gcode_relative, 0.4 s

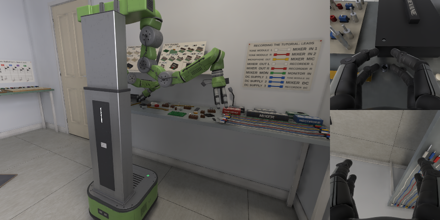R 64 -649 942, -1 -20 -98, 98 21 -5, 126, tips 18 -74 147, 18 74 147, -18 74 147, -18 -74 147. L 540 218 819, 1 79 -62, 100 -1 0, 22, tips 19 19 147, 18 -20 147, -18 -19 147, -18 19 147. Base. Camera -809 -728 1107, 88 42 -24, 44 -90 2

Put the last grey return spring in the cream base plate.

T2 G91 G1 X0.0 Y0.0 Z0.0 A0.0 B0.0 C0.0 S6.0
T2 M100 (thumb) 0.0 -6.8 -2.0
T2 M100 (index) 0.0 7.4 -2.5
T2 M100 (middle) 0.0 8.3 -2.4
T2 M100 (ring) 0.0 -8.3 -2.4
